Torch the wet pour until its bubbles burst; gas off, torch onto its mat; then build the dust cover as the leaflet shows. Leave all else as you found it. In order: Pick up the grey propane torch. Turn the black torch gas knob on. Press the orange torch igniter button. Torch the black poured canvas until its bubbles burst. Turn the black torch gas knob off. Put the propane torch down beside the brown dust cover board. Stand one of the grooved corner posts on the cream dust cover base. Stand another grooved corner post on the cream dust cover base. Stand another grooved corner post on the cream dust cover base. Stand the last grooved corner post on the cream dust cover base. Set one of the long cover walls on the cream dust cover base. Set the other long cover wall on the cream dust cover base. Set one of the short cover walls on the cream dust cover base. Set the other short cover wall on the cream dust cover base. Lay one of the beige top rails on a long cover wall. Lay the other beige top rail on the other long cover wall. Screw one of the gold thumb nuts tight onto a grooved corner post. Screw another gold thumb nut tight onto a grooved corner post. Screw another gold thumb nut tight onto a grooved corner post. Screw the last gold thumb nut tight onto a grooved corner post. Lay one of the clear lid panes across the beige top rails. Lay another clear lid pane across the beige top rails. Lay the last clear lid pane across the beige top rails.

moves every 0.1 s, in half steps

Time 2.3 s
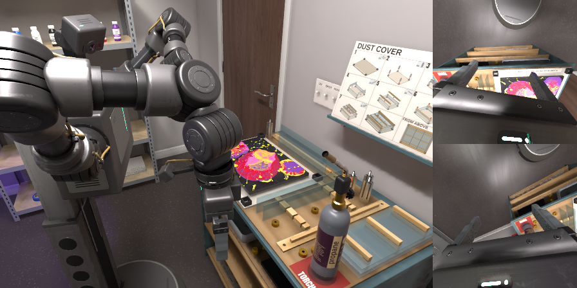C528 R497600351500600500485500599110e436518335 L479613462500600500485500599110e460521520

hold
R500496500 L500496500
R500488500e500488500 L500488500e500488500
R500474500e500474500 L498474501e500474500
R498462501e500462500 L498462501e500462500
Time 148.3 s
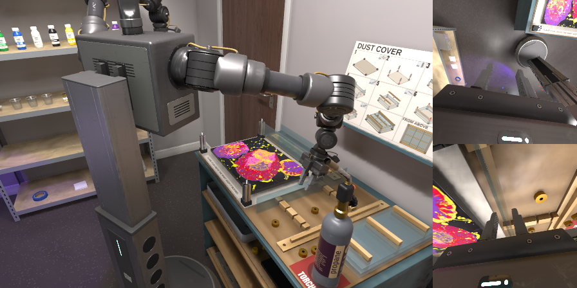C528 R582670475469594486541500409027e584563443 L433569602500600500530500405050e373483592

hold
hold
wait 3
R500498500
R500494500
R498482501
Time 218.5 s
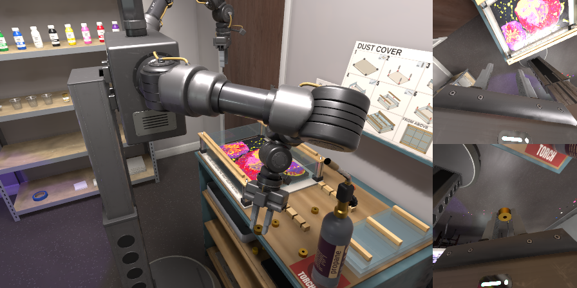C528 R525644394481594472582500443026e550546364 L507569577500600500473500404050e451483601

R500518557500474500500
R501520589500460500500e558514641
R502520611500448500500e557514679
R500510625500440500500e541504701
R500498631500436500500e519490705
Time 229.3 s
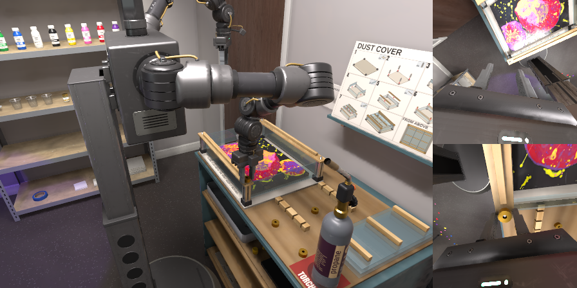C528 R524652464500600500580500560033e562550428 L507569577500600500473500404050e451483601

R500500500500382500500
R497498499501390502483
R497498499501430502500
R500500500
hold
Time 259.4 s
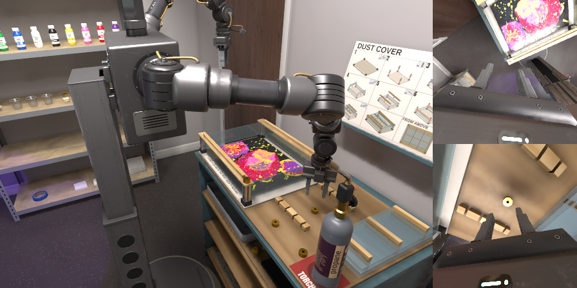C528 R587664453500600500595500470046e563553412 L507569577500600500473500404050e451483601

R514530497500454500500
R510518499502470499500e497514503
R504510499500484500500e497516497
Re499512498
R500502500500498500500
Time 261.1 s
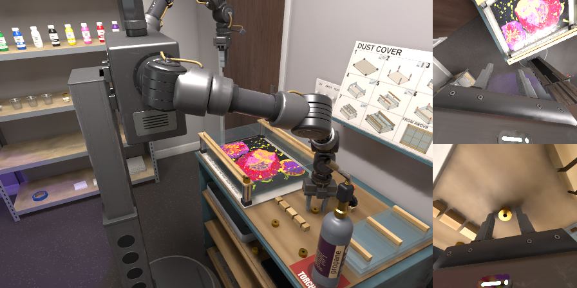C528 R589681453499600500599501490046e560568418 L507569577500600500473500404050e451483601

R499514498
hold
hold
R500500500499500498471
hold
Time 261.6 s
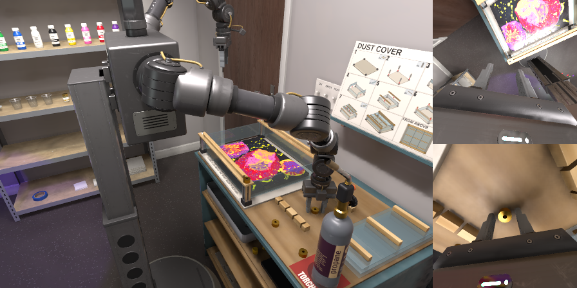C528 R589682452500600500599500490036e559569419 L507569577500600500473500404050e451483601

hold
R500500500
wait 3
R500496500
R504484499
R507468496
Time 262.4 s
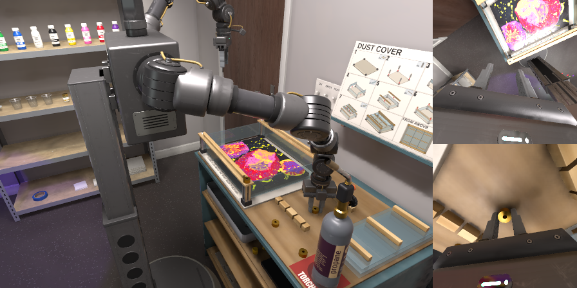C528 R589681452500600500599500490026e560568418 L507569577500600500473500404050e451483601

R516446492
R527424487501498502500
R537406483501496502500
R544396479500494500500
R544394479500492500500e509436476
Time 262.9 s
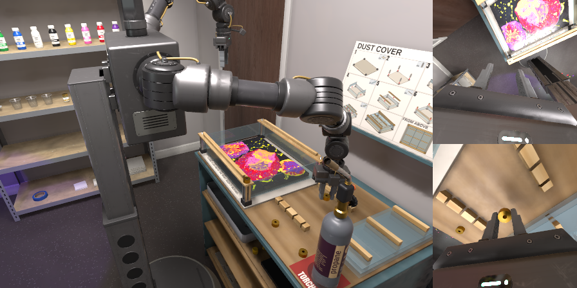C528 R597661449500600500600500492026e563554412 L507569577500600500473500404050e451483601

R541400478500492500500e505444477
R532420483500494500500
R523444488
R513470495498498501500
R506486498
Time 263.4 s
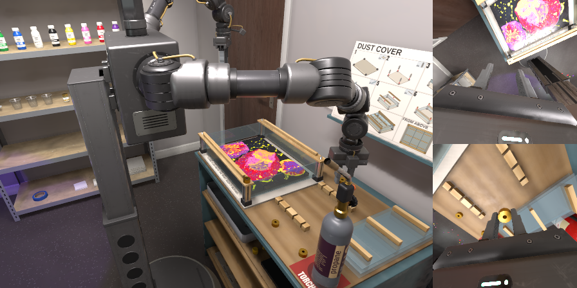C528 R604642445500600500600500497026e563543409 L507569577500600500473500404050e451483601

R502496499
hold
hold
hold
B500500502
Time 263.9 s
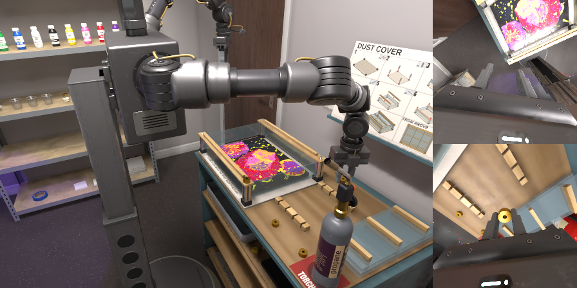C528 R605642445500600500600500497026e563543410 L507569577500600500473500404050e451483601

B500500509
B500500520
R499498504 B500500530
B500500539
L495500504 B500500548
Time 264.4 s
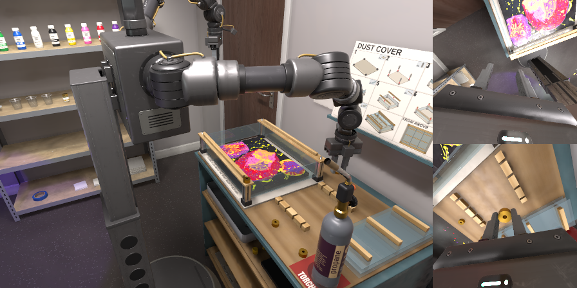C528 R606642463500600500600500508026e568543421 L495569584500600500483500401050e439483603

R497498503 B500500557
L496500501 B500500563
B500500568
R500498500 B500500573
B500500576
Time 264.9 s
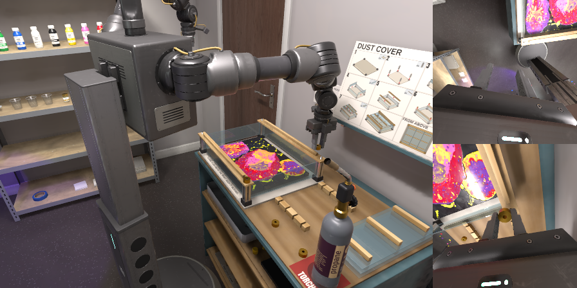C528 R601642509500600500594500533026e574543457 L462569597500600500509500400050e405483601

B500500579
R498498501 B500500580
B500500578
L497498499 B500500576
B500500573
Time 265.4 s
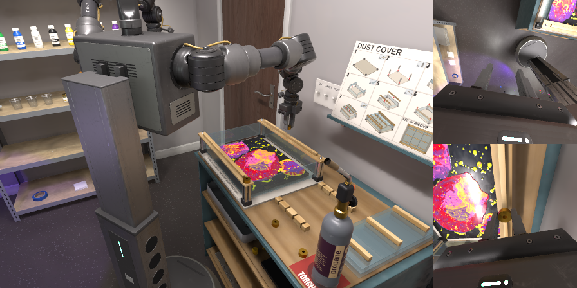C528 R580642558500600499581500559026e570543501 L421569602500600500538500407050e366483588

B500500570
B500500564
L502500499 B500500557
R501500497 B500500549
B500500540
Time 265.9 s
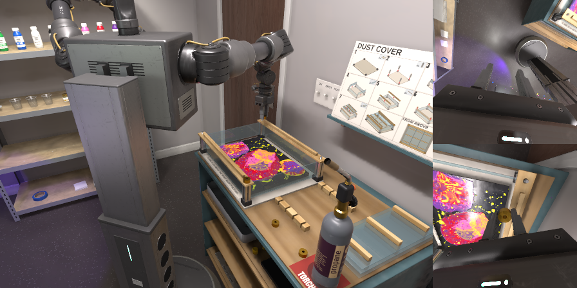C528 R556641589500600500566500576026e558543533 L392569597500600500557500418050e339483570

B500500531
R503500497 L504498499 B500500521
B500500512
R504500499 L504500499
hold
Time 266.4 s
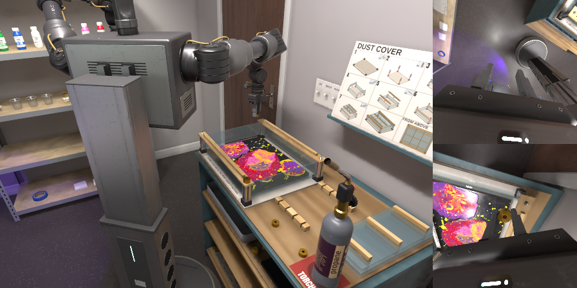C528 R549642596500600500561500579026e554543542 L385569594500600500562500421050e332483564

hold
hold
hold
hold
R503500503
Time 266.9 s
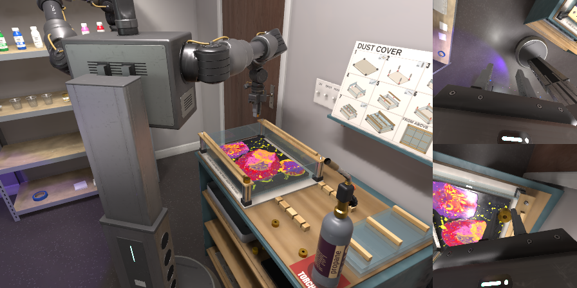C528 R550642595500600500561500579026e554543541 L385569595500600500562500421050e333483564

R511502507500496500500
R529508518500492500500
R548516528500488500500
R553524533500488500500e458546527
R549526532502490499500e452558527
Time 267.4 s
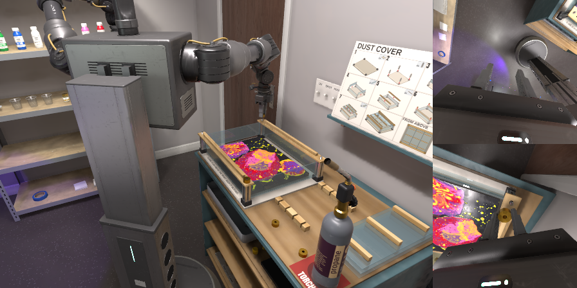C528 R560646601500600499555501584026e548548545 L385569594500600500562500421050e333483564

R532518521e462542519
R514508510499496498500e475516513
R504502501e489504506
R500498500502500499500e501504502
Re505502496
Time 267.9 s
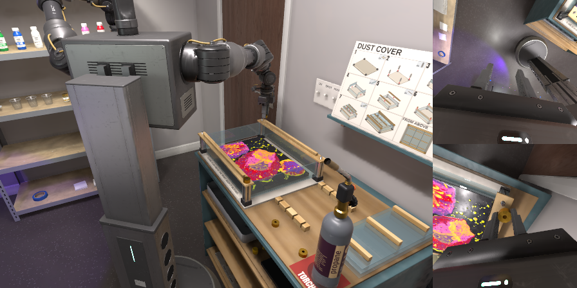C528 R563647604500600500553500585026e542554548 L385569594500600500562500421050e333483564

hold
hold
R500500500
hold
hold
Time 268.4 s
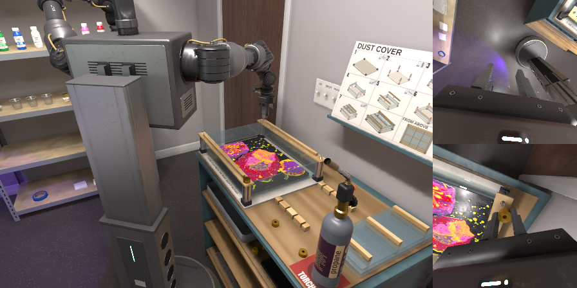C528 R563648604500600500553500585026e542554548 L385569595500600500562500421050e333483564

R496500501
R491502505
R484502510
R480504511
R486506509
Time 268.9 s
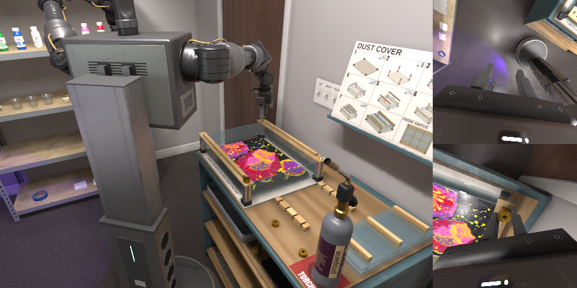C528 R559648606500600500553500585026e540555549 L385569595500600500562500421050e333483564

R493508504
R500512500
R502512499
R502510499
R500506500
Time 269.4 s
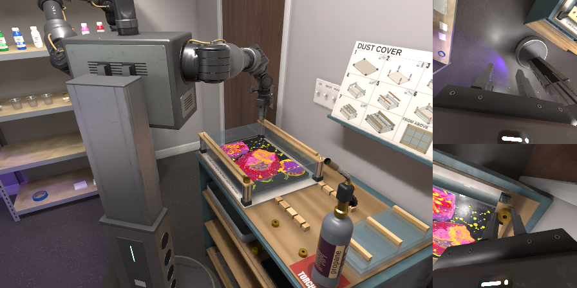C528 R559651606500600500553500585026e537558550 L385569595500600500562500421050e333483564

hold
hold
hold
R500500500
R500500500500508500500
R500500500500546500500
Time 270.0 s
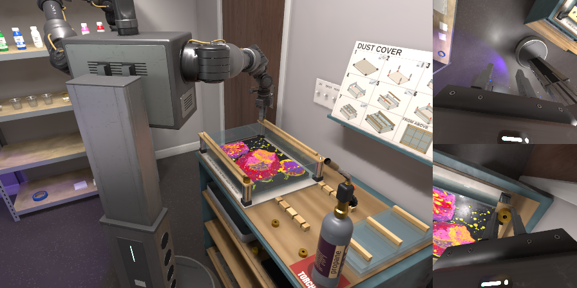C528 R559651606500600500555500584026e536559550 L385569594500600500562500421050e333483564

R500500500500588500500
R499500498500610500500
R497500499500614500500
R500500500500614500500e484512503
R500500500500614500500e499500503
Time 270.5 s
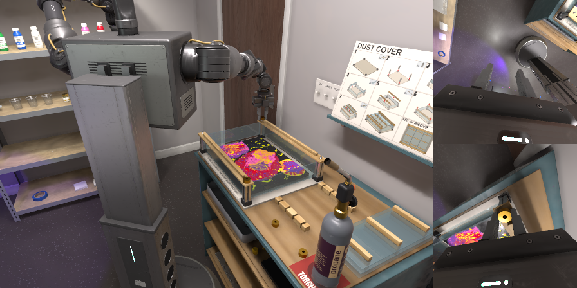C528 R559651606500600500600500506026e530564552 L385569595500600500562500421050e333483564

R499500498500614500500e500500500
R500500500500616500500e500500500
R500500500500614500500e500500500
R500500500500614500500e500500500
R500500500500616500500e500500500
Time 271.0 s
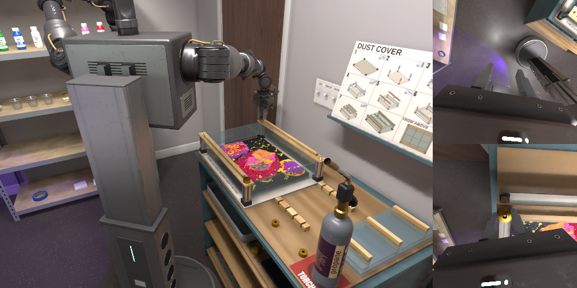C528 R559651606500600500556500417026e530564552 L385569595500600500562500421050e333483564

R500500500500614500500e500500500
R500500500500614500500e500500500
R500500500500616500500e498502501
R500500500500616500500e500500500
R500500500500616500500e499500503
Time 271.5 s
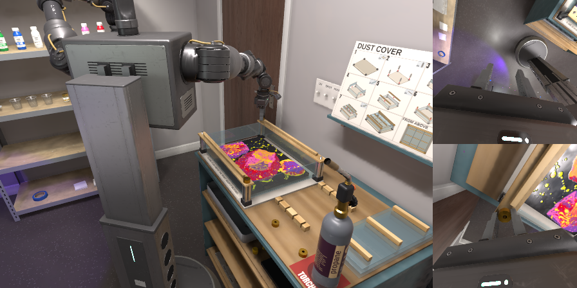C528 R559651606500600500456500410026e530564552 L385569595500600500562500421050e333483564

R500500500500614500500e500500500
R500500500500614500500e502498499
R502500499500614500500e502500499
R502500499500616500500e502500499
R502500499500616500500e498502501
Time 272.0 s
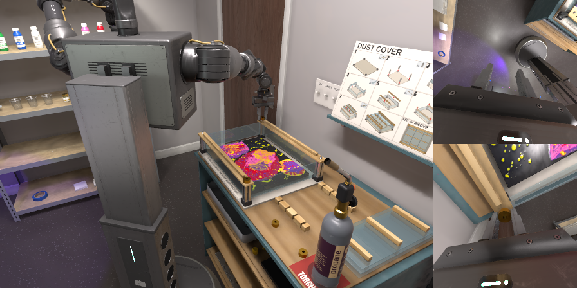C528 R559652606500600500400500494026e530564552 L385569594500600500562500421050e333484564

R500500500500606500510e497502499
R500500500500568500507
R500500500500526500500
hold
R500500500500492500500
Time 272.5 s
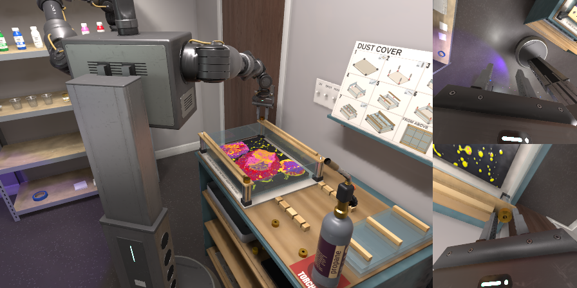C528 R559652606500600500410500544033e529565552 L385569594500600500562500421050e333483564

R500500500500454500500
R502500499500412500500
R502500499500390500500
R499498498500386500500
R499494498500386500500e523472494
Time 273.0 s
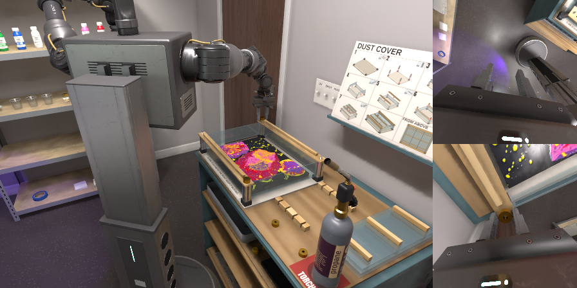C528 R559652606500600500404500471033e536559551 L385569595500600500562500421050e333483564

R500488500500384500500e512482498
R498486501500384500500e506488500
R498486501500386500500e504492499
R500492500500386500500e504494499
R500498500500384500500e502496499
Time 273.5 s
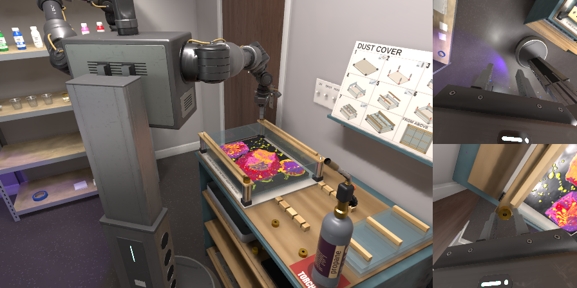C528 R559649606500600500477500403033e538556550 L385569595500600500562500421050e333483564

R500500500500386500500e501500502
R500500500500384500500e500502500
R500500500498384501500
R500500500498386501500e498496501
R499500498500386500500e504500499
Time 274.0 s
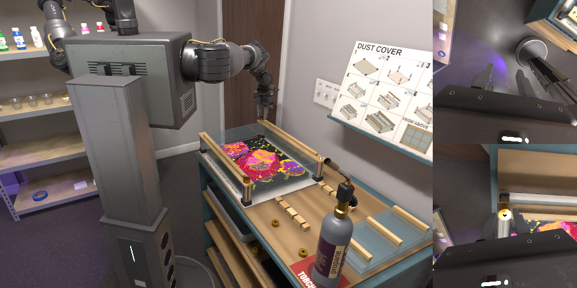C528 R559649606500600499573499432033e538555550 L385569595500600500562500421050e333484564

R500500500501386502500e500502500
R500504500501384502500e496508501
R500510500500386500500e494510502
R500514500500386500500e496508501
R500512500500386500500e496510499
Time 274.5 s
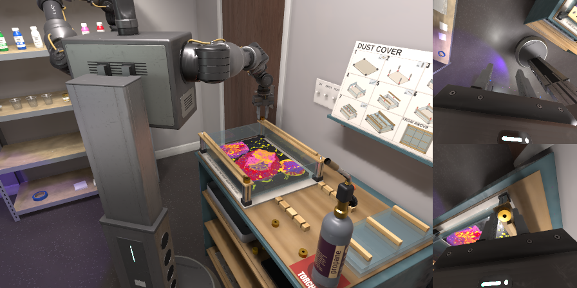C528 R559651606500600500596500529033e537557550 L385569595500600500562500421050e333483564

R499508498500384500500e498508501
R500502500500394500483e502498499
R502498499500432500500
R500498500500474500500
hold
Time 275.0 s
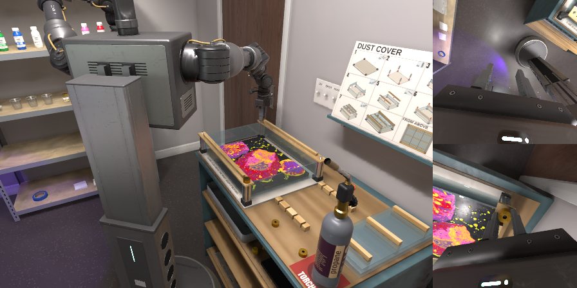C528 R559652606501600500553500585025e538556550 L385569594500600500562500421050e333483564

R500500500500508500500
R500500500500548500500e486520503
R500500500500590500500
R500500500500610500500
R500500500500614500500
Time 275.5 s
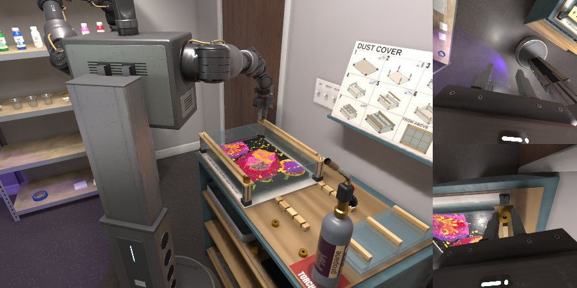C528 R559652606500600499589500546025e533562551 L385569595500600500562500421050e333483564

R500500500502614499500e476522504
R500500500502614499500e494506502
R500500500500614500500e500500500
R500500500500614500500e502498499
R500500500500616500500e498502501
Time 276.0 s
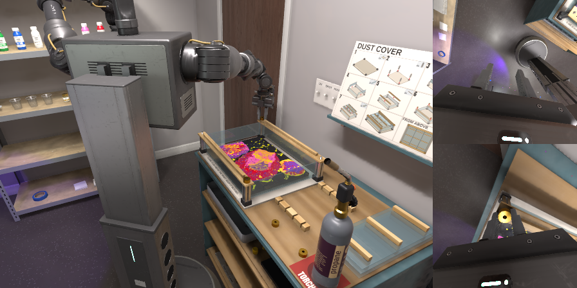C528 R559652606500600499585500447025e530564552 L385569594500600500562500421050e333483564

R500500500500614500500e500500500
R500500500499614498500e500500500
R500500500499616498500e500500500
R502500499502616499500e502500499
R502500499502614499500e500500500
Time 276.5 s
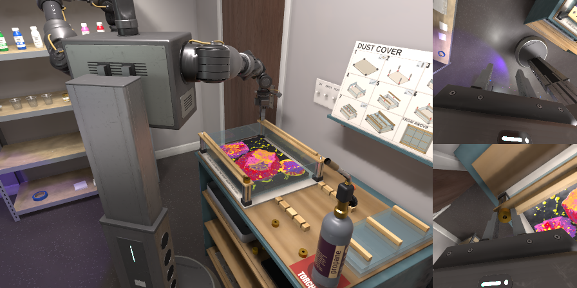C528 R559652606500600500496500400025e530564552 L385569595500600500562500421050e333483564

R502500499500614500500e503498501
R502500499499616498500e498502501
R500500500499616498500e498500501
R502500499499614498500e496502501
R502500499499614498500e498500501
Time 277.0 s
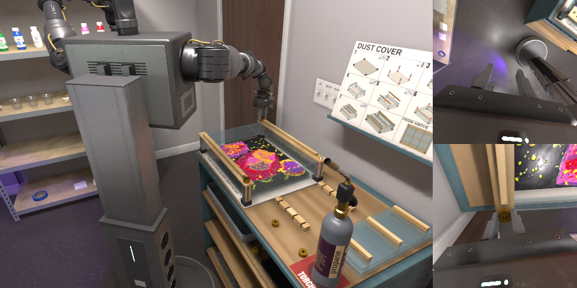C528 R559652606500600500411500454025e530564552 L385569595500600500562500421050e333483564

R502500499500614500500e503498501
R502500499500614500500e500500500
R500500500499608498510e497500499
R499500498497570499508
hold
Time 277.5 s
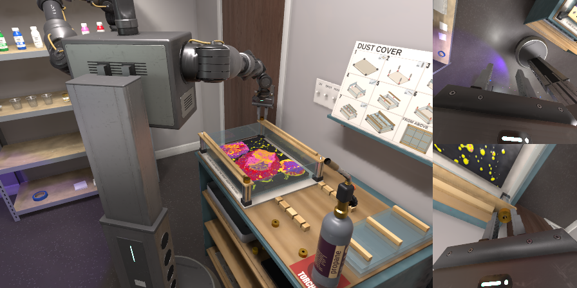C528 R559652606500600500409500542032e530564552 L385569595500600500562500421050e333483564

R500500500500504500500
hold
hold
hold
hold
R500500500500454500500
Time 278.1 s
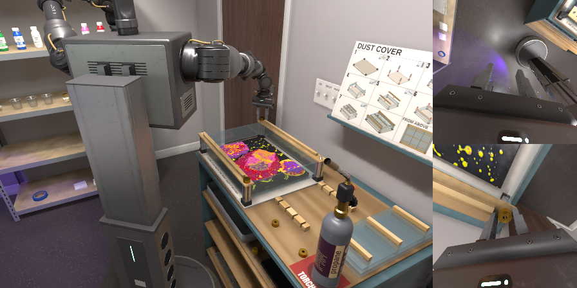C528 R559652606500600500409500541033e530565552 L385569595500600500562500421050e333483564

R500500500500406500500
R502498499500386500500
R500498500500386500500
R499494498500386500500e520476495
R499488498500386500500e512486498
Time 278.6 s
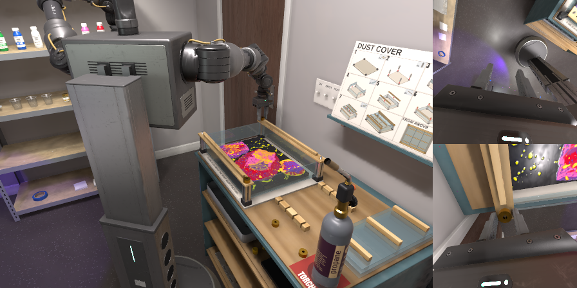C528 R559651606500600500418500443033e537558550 L385569594500600500562500421050e333483564

R500484500500386500500e508488499
R498486501500386500500e506490500
R500490500498384501500e500492500
R500498500498384501500e498496501
R500500500500384500500e500500500
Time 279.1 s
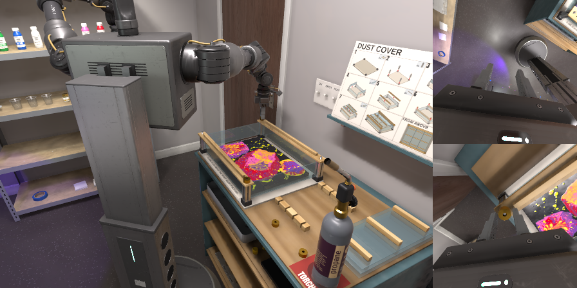C528 R559649606500600499508499400033e538555550 L385569594500600500562500421050e333484564

R500498500501386502500e502498499
R502500499501386502500e502500499
R500500500500386500500e500500500
R500500500500386500500e500498500
R500500500500384500500e498502501
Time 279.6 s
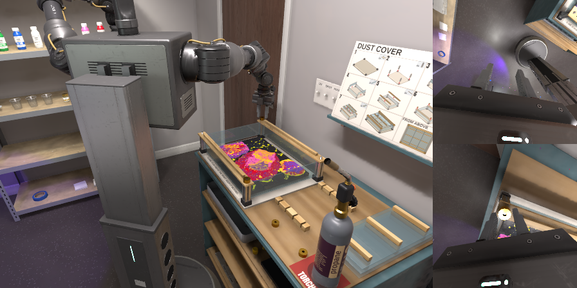C528 R559649606500600499590500457033e538555550 L385569595500600500562500421050e333483564

R500506500500384500500e496508499
R500512500500386500500e496508501
R499514498500386500500e498510501
R499512498500384500500e496514499
R500508500500384500500e496508501
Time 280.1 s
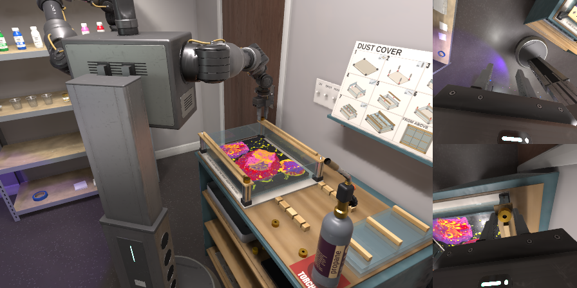C528 R559652606501600500582500557033e537558550 L385569595500600500562500421050e333483564

R500504500500392500483e500502500
R500500500500432500500
hold
hold
R500498500500508500500
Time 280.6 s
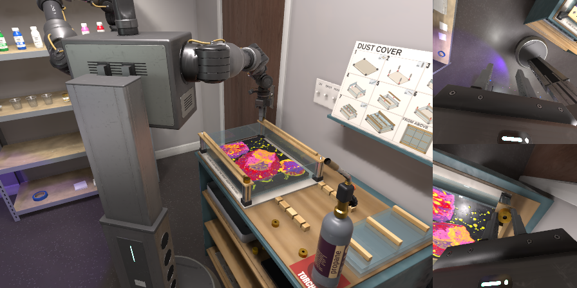C528 R559652606501600500553500585026e537558550 L385569594500600500562500421050e333483564

R500498500500546500500
R500498500500588500500
R500498500500610500500
R500500500500616500500
R500500500500616500500e472524505
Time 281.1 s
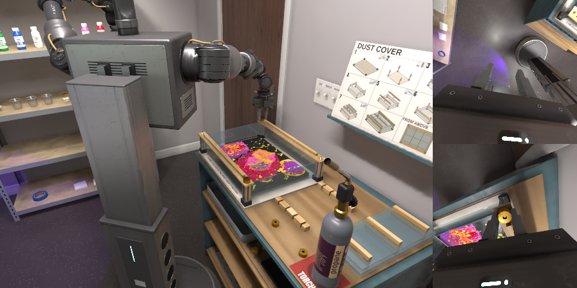C528 R559652606500600499599500516026e531564552 L385569595500600500562500421050e333483564

R500500500499614498500e490508501
R500500500500614500500e503498501
R500500500502614499500e504498499
R500500500502614499500e504498499
R500500500500614500500
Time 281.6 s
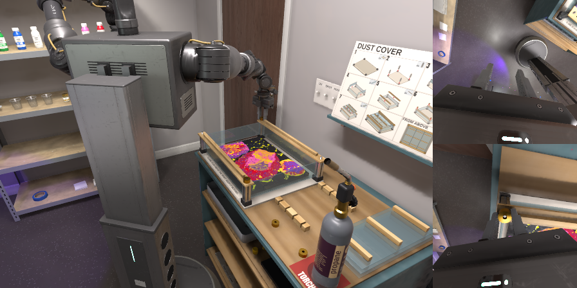C528 R559652606500600500564500423026e530564552 L385569594500600500562500421050e333483564

R500500500500614500500e498502501
R500500500499614498500e501498502
R500500500500614500500e502498499
R502500499500614500500e503498501
R502500499500616500500e501500502
